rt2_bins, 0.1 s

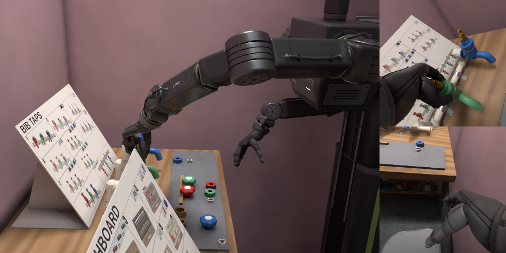R 207 -197 -24, -3 54 -84, 84 -44 -31, 81, tips 13 -10 103, 18 89 104, 3 90 105, -11 90 102, -24 88 86. L 600 42 119, 0 0 -100, -80 59 0, 27, tips 13 -19 105, 18 -60 106, 5 -58 104, -9 -36 47, -19 -35 43. Camera 573 1099 570, -11 -94 -33, -99 10 3

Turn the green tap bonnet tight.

0 128 128 128 128 128 128 0 128 128 128 128 128 128 128 128 128 128 128 128 128 128 128 128 128 128 128 128 117 216 128 128 128 128 128 128 128 128 128 128 128 128 128 128 128
